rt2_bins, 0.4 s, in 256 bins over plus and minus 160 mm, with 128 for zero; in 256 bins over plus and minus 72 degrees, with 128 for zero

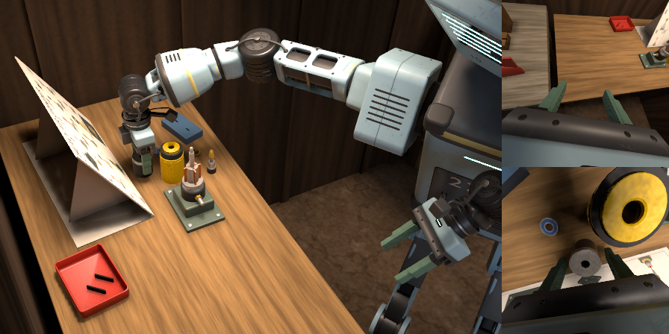R 213 -814 41, 0 0 -100, 56 83 0, 70. L 343 -127 226, 45 -55 -70, -78 -63 -1, 68. Base. Camera 1080 -54 1078, -65 -34 -68, -49 87 4

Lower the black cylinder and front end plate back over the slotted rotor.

0 128 128 128 129 128 128 186 128 128 128 128 128 128 97 128 128 128
